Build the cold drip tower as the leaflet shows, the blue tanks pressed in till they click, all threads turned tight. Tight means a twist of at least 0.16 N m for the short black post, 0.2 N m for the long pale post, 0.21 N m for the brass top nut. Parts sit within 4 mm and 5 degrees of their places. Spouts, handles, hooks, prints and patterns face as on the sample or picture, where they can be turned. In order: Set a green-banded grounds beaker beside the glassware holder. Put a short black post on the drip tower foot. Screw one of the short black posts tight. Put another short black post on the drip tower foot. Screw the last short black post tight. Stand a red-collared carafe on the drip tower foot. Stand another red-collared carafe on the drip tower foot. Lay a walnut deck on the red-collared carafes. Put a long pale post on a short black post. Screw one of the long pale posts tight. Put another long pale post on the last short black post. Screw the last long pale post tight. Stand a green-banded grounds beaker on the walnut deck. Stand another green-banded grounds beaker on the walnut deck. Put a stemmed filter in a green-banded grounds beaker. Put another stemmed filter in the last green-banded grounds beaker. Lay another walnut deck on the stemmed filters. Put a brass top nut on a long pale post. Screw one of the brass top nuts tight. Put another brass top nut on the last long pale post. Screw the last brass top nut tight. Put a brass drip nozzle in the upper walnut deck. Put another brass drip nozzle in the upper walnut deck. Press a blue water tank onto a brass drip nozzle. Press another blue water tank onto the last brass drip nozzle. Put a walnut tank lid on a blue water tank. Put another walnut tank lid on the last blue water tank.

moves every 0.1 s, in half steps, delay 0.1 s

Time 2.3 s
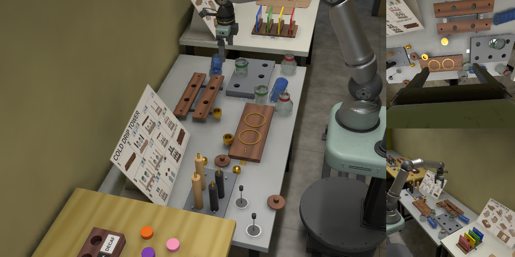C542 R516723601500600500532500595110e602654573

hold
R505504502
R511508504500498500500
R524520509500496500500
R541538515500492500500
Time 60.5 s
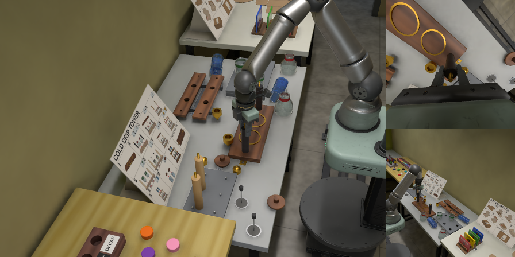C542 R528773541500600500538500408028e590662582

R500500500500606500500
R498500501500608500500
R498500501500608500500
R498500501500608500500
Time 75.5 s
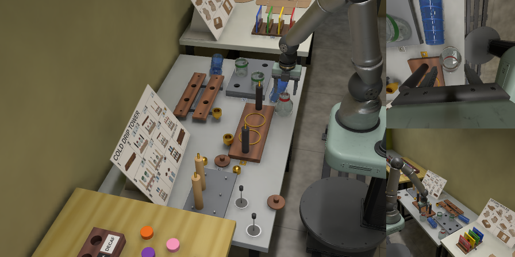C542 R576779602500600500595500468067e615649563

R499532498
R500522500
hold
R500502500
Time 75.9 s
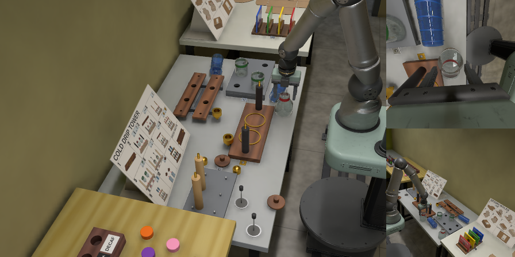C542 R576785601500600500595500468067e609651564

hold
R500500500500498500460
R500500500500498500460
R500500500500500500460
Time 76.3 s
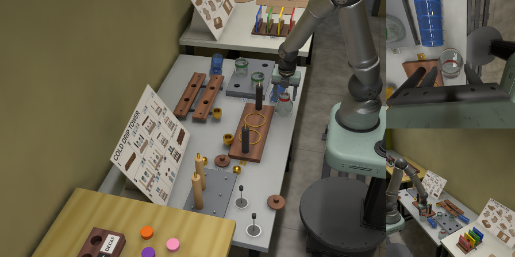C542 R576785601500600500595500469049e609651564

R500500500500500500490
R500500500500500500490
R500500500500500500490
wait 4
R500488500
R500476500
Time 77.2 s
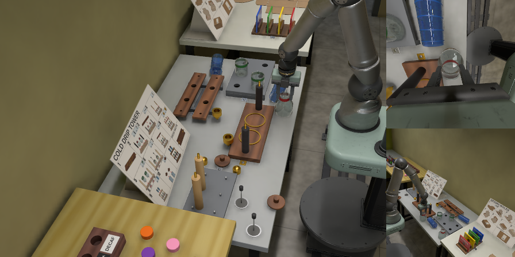C542 R576784601500600500595500469043e610650564

R500464500
R497454499
R492448492500492500500
R484446483500482500500
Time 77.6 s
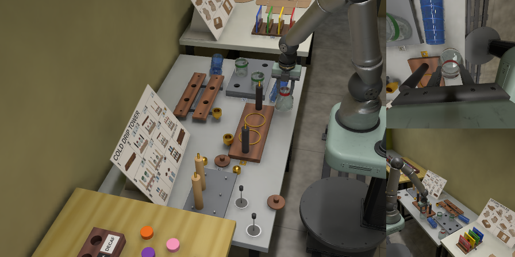C542 R575774601500600500596500471043e621647563

R464450463499474498500
R446458445500468500500
R434470433500468500500
R432476429500468500500
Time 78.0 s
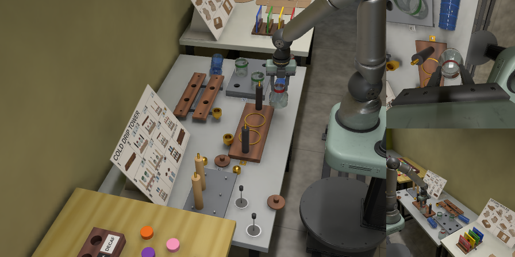C542 R564765590500600500600500493043e626647562

R430484428500470500500
R430488428498470501500
R430494428498470501500
R430500428500468500500e447512464
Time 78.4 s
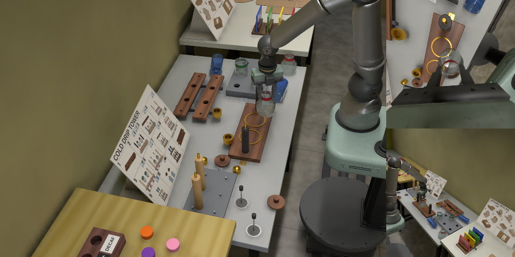C542 R549762574500600500599500516043e618648557

R431510430500466500500
R438520437498468501500
R458532457498472501500
R474540476501478502500
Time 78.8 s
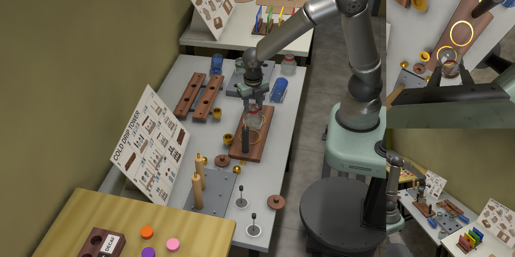C542 R536766560501600500592499540043e606652549

R489538490501488502500
R497526497
R501514502
hold
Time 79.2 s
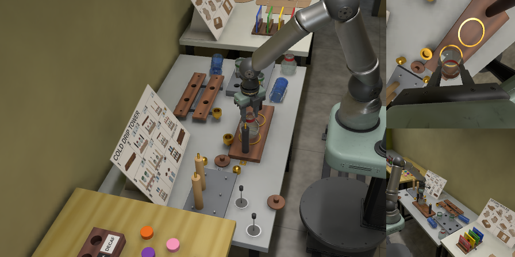C542 R534773559500600500589500545043e601654548

hold
R500498500
R500500500
R500506500
R500512500
R500516500
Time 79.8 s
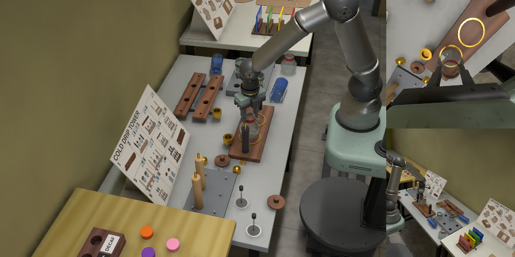C542 R534774559500600500589500545043e600654548

R501516502
R500516500
R500514500
R500512500
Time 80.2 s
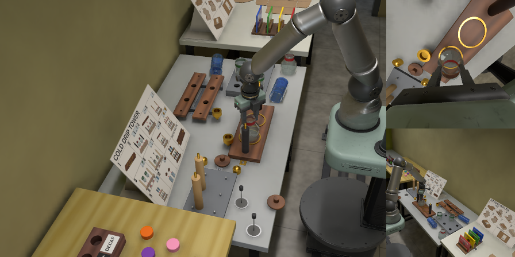C542 R534777559500600500589500545043e598655547

R502510499
hold
R500502500
hold
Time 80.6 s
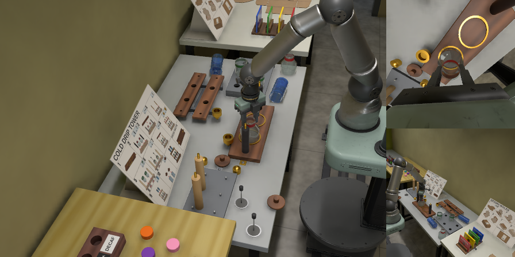C542 R534779559500600500589500545043e597656547

hold
R500502500500500500517
hold
hold
hold
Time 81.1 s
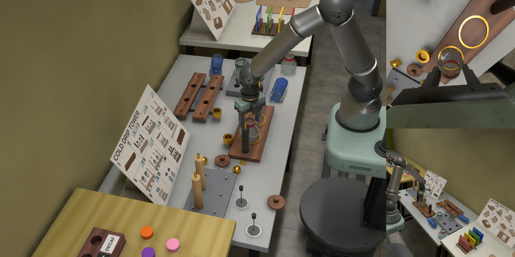C542 R534779559500600500589500545060e597656547

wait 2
R500488500
R501472502
R505448507500502500500
R509430516500504500500
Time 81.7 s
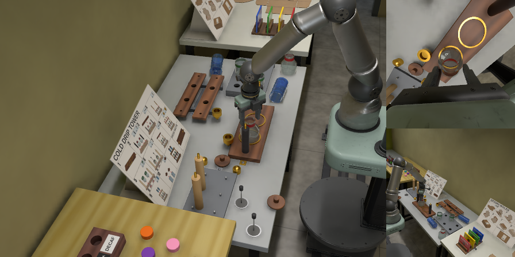C542 R535773560500600500590500544060e601654548

R518422538500506500500
R529428557499506498500
R539446575499506498500
R544464586500508500507
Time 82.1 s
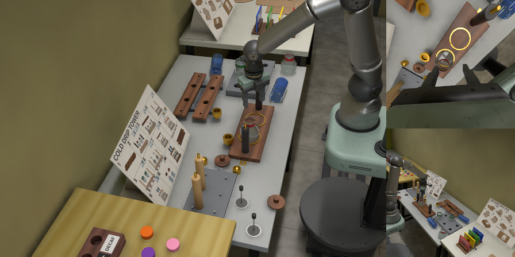C542 R541758572500600500592500540060e614649555

R546480591502506499500
R549490592502506499500
R549500594500506500500
R547506595500504500500
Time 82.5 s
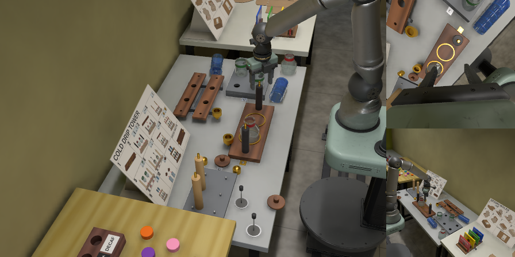C542 R551755592500600500593501536067e621647560

R547508593502504499500
R549508592502506499500
R549508594
R547510593500504500500
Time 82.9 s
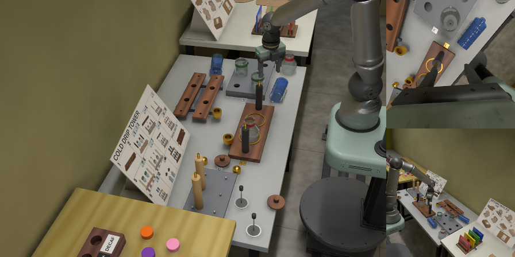C542 R562757613500600500595500533067e620648564

R547510593500506500500
R547508595502506499500e460512519
R547508593502504499500
R546510591500504500500
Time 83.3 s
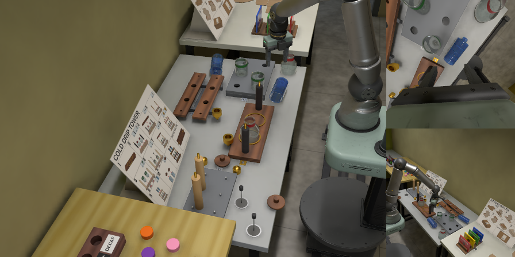C542 R573759634500600500596500529067e612650569

R549510594500506500500
R547512595502506499500
R547514593502504499500
R547518593500504500500
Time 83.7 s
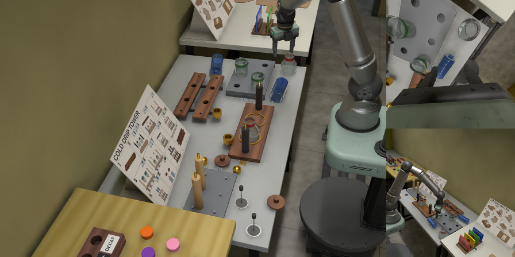C542 R583761655500600500597500525067e603655580

R548526591500506500500
R545534583502506499500
R532544565502504499500
R521548543500504500500
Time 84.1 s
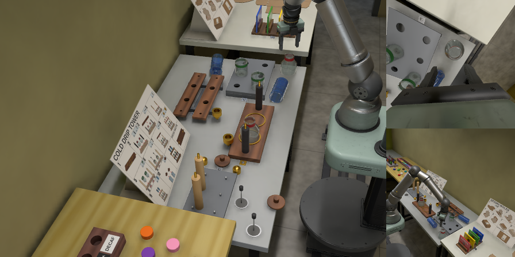C542 R593769672500600500598500522067e597663595

R511542519
R504528505
R499514498
hold
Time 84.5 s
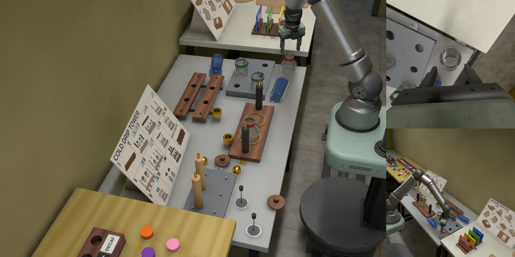C542 R594776675500600499598500520067e596666600

hold
hold
R501510502
R501522502
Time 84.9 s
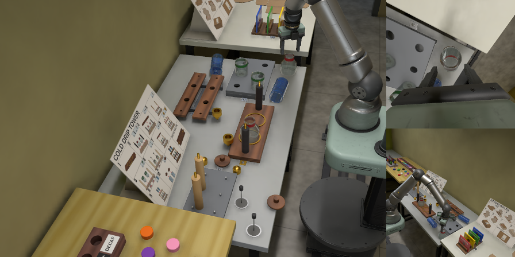C542 R594776675500600500598500520067e595667600

R500532500
R500536500
R500532500
R500522500
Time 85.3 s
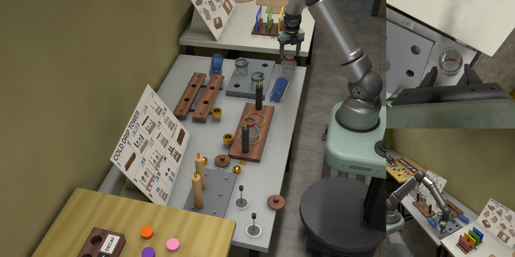C542 R594783675500600499598500520067e594670604

R500510500
hold
hold
R500500500500500500460
R500500500500500500460
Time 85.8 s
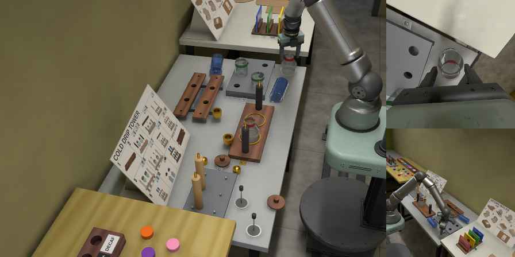C542 R594785675500600500598500520067e594670604

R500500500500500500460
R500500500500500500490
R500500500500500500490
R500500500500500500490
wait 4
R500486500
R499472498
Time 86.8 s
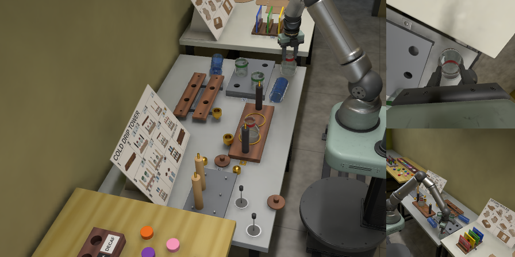C542 R594785675500600499598500520043e594670604

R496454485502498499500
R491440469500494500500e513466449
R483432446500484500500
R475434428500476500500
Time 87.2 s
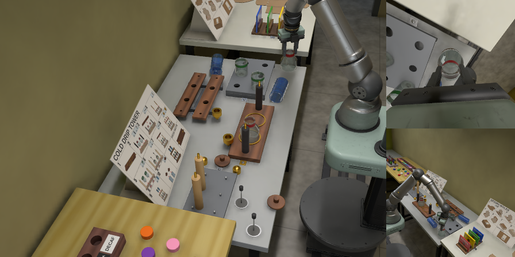C542 R592773670500600500597500524043e597662593

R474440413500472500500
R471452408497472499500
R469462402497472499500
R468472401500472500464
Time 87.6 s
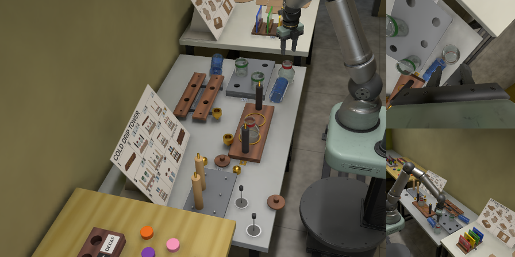C542 R586761651500600500590500544033e610652576

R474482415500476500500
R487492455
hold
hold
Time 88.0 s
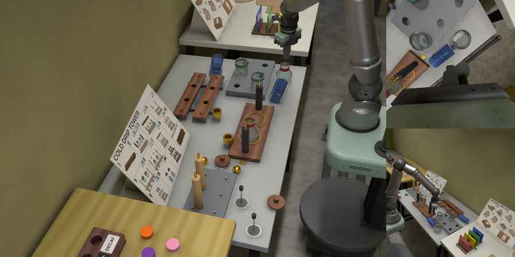C542 R582758637500600500583500556000e618649570

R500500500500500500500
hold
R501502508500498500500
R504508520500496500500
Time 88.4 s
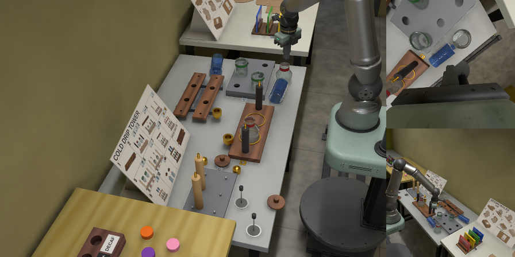C542 R582758637500600500583500556000e617649571

R505520537500494500500
R507532551500492500500
R510542563500488500500
R511548567500488500540
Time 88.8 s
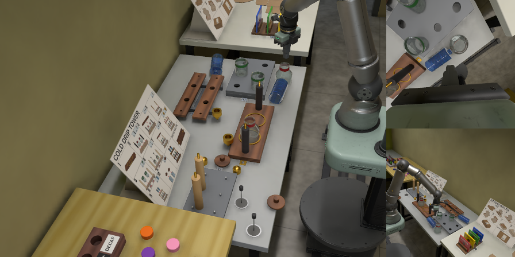C542 R583763646500600500580500560000e608653578

R509550551500490500540
R506544528500492500540
R503532512501496502526
R500522504
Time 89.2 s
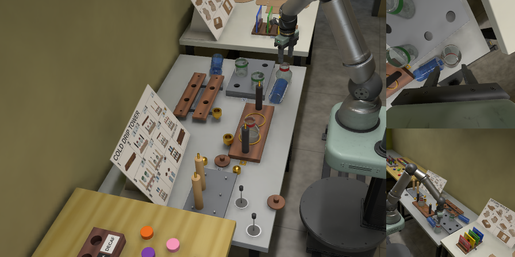C542 R585773655500600500575500566065e601658587

R500512500
hold
hold
R500500500
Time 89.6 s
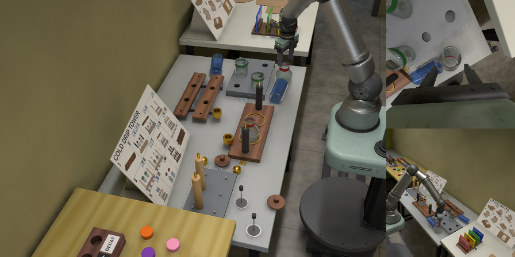C542 R585776656500600500575500566066e600659588

R500508500
R500520500
R498530501
R500536500
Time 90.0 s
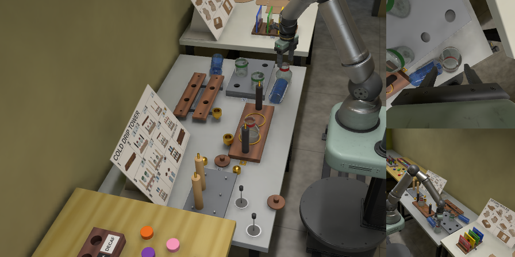C542 R585780656500600500575500566066e599660590

R499532498
R500522500
R500510500
hold
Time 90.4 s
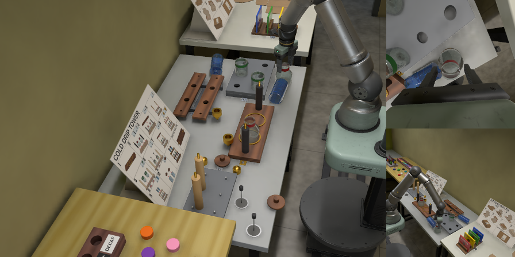C542 R585785656500600500575500566066e597662592

hold
R500500500500500500460
R500500500500500500460
R500500500500500500460
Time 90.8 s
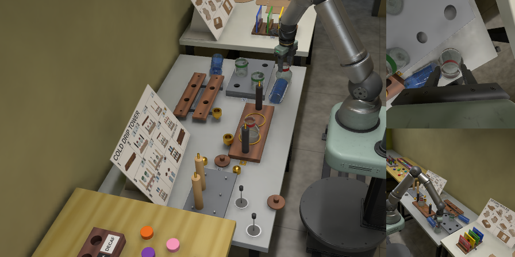C542 R585785656500600500575500566043e597662592

R500500500500500500490
R500500500500500500490
R500500500500500500490
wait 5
R500488500
R500474500
R500460500
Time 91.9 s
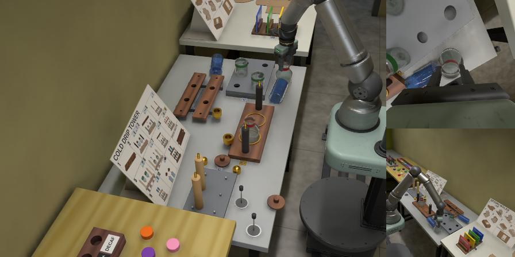C542 R585782656500600500575500566043e598661591

R499452498
R499448498
R499446492500498500500
R493440475500492500500
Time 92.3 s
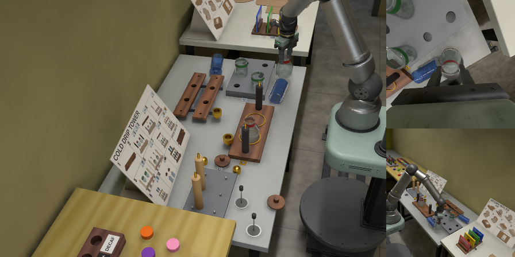C542 R585771655500600500575500566043e603657585

R488438453500486500500
R483448431500480500500
R480462413499476498500
R475476402499474498500
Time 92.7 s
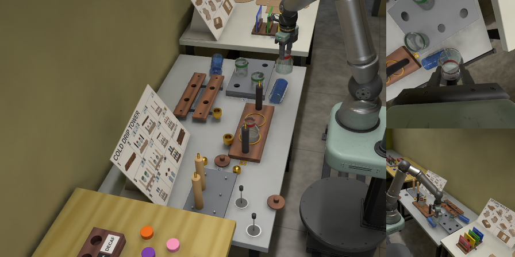C542 R581759640500600500564500576043e615650573

R474486398500474500500
R472494399498474501500
R472498399498474501500
R470500400500476500500
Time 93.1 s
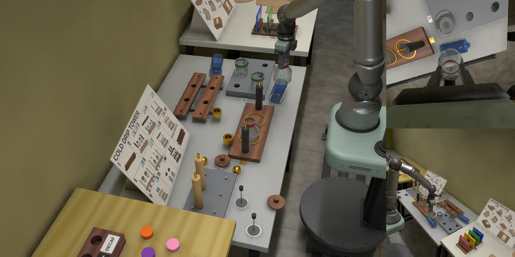C542 R575758618500600500548500588043e628647566

R467502399500476500500
R460506402498474501500
R453508407497474499500
R442512416500474500500
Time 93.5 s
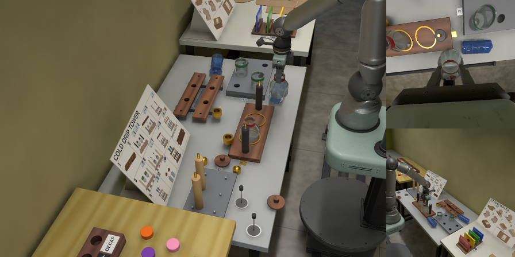C542 R566759596500600500530500595043e631646563

R431518430500474500500
R421524453498474501500
R419530474498478501500
R432538488500484500500
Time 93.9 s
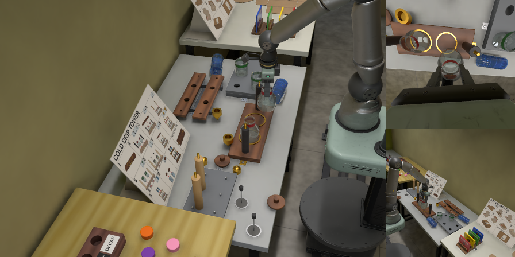C542 R550764585501600500511500599043e616649561

R449544498501490502500e429520491
R473538503
R492526501
R501514502500500500500
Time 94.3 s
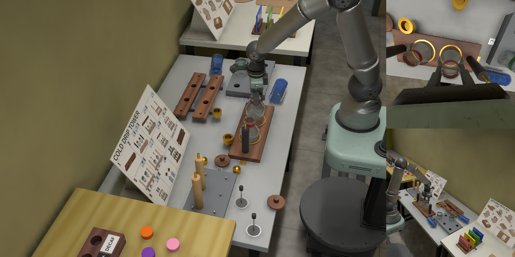C542 R543772584500600500507500600043e605652560

hold
hold
hold
R500508500
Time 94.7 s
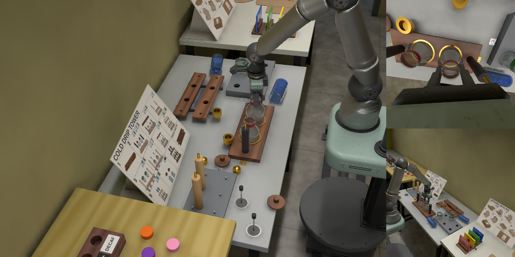C542 R543773584500600500506500600043e604652560

R500518500
R500522500
R500520500
R500518500
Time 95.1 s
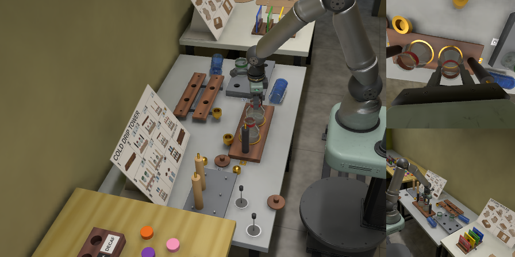C542 R543777584500600500506500600043e601653560

R498514501
R500506500
hold
hold
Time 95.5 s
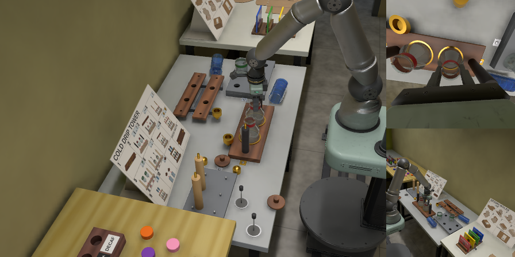C542 R543779584500600500506500600043e600654561

R500504500500500500516
hold
hold
hold
hold
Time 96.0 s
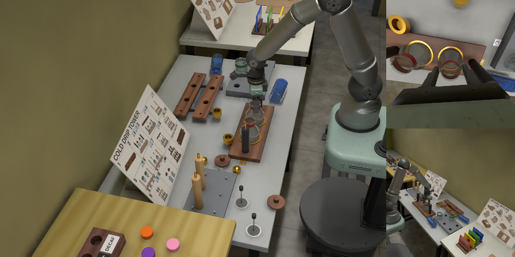C542 R543779584500600500506500600059e599654561

hold
R500488500
R498474501500496500500
R492456506500486500500
R482446514500476500500
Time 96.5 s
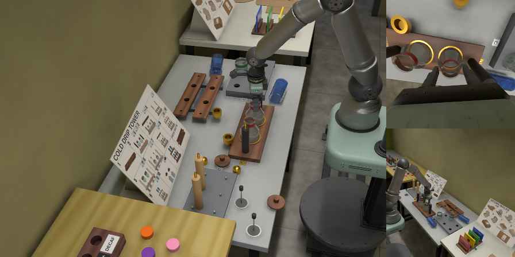C542 R542775585500600500504500600059e603653561

R469452524500468500500
R456464534500464500500
R445480543500464500500
R437490551500464500519
